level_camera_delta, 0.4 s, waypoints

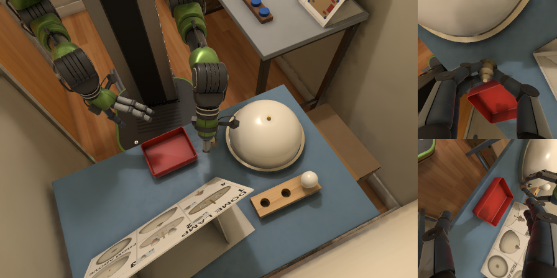R -267 760 468, 62 77 -14, 75 -64 -18, 126, tips 0 -75 146, 12 74 147, -12 74 147. L -37 803 415, 1 100 7, -16 7 -98, 13, tips 0 16 144, 12 -16 145, -12 -12 145. Base. Camera 868, -5 89 46, 100 5 0

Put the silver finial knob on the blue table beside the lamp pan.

R500500500499501499500t500500500i500500500m500500500 L501540500500500500488t500478490i500522489m500515493 B500500500
